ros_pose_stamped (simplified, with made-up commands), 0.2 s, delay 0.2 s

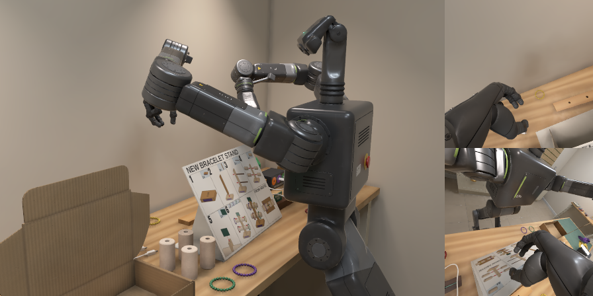R 317 -224 328, -4 -11 -99, -56 82 -7, 31, tips 15 24 125, 24 70 125, 6 70 125, -10 40 66, -22 39 60. L 501 45 382, -22 -15 -96, -97 -4 23, 32, tips 15 -24 124, 23 -70 125, 6 -70 125, -10 -40 66, -22 -39 59. Base. Camera -303 1188 604, 46 -86 -22, -88 -47 1
right_pose: {position: {x: 0.3168, y: -0.2237, z: 0.3277}, orientation: {x: 0.292, y: -0.955, z: 0.045, w: 0.034}}
right_gripper: {position: 0.0313}
right_thumb: {thumb_x: 0.0149, thumb_y: 0.0236, thumb_z: 0.1247}
right_index: {index_x: 0.0242, index_y: 0.0700, index_z: 0.1254}
right_middle: {middle_x: 0.0060, middle_y: 0.0698, middle_z: 0.1250}
right_ring: {ring_x: -0.0100, ring_y: 0.0401, ring_z: 0.0662}
right_little: {little_x: -0.0217, little_y: 0.0395, little_z: 0.0596}
left_pose: {position: {x: 0.5012, y: 0.0446, z: 0.3820}, orientation: {x: 0.720, y: -0.681, z: -0.032, w: 0.131}}
left_gripper: {position: 0.0315}
left_thumb: {thumb_x: 0.0148, thumb_y: -0.0237, thumb_z: 0.1243}
left_index: {index_x: 0.0234, index_y: -0.0701, index_z: 0.1252}
left_middle: {middle_x: 0.0063, middle_y: -0.0702, middle_z: 0.1249}
left_ring: {ring_x: -0.0096, ring_y: -0.0400, ring_z: 0.0657}
left_little: {little_x: -0.0217, little_y: -0.0394, little_z: 0.0594}
base: {forward: 0.0000, left: 0.0000, turn_left: 0.000}

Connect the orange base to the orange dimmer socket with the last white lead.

right_pose: {position: {x: 0.3152, y: -0.2232, z: 0.3284}, orientation: {x: 0.292, y: -0.955, z: 0.045, w: 0.033}}
right_gripper: {position: 0.0314}
right_thumb: {thumb_x: 0.0150, thumb_y: 0.0237, thumb_z: 0.1247}
right_index: {index_x: 0.0242, index_y: 0.0706, index_z: 0.1257}
right_middle: {middle_x: 0.0060, middle_y: 0.0698, middle_z: 0.1249}
right_little: {little_x: -0.0219, little_y: 0.0397, little_z: 0.0590}
left_pose: {position: {x: 0.4992, y: 0.0452, z: 0.3828}, orientation: {x: 0.720, y: -0.681, z: -0.031, w: 0.131}}
left_gripper: {position: 0.0313}
left_thumb: {thumb_x: 0.0148, thumb_y: -0.0231, thumb_z: 0.1246}
left_index: {index_x: 0.0240, index_y: -0.0705, index_z: 0.1252}
left_middle: {middle_x: 0.0063, middle_y: -0.0703, middle_z: 0.1248}
left_ring: {ring_x: -0.0096, ring_y: -0.0399, ring_z: 0.0657}
left_little: {little_x: -0.0214, little_y: -0.0395, little_z: 0.0590}
base: {forward: 0.0199, left: 0.1141, turn_left: 0.206}
